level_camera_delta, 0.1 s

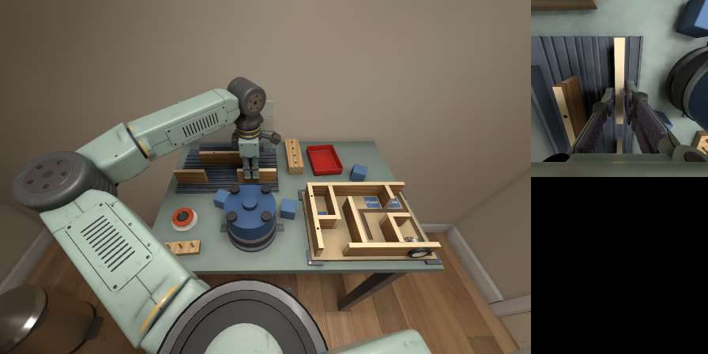R -43 481 449, 0 100 0, 1 0 -100, 17. Base. Head -14 49. Camera 542, 0 75 66, 100 0 0

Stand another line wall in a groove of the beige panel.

R500500500500499500483 B500500500 E500500
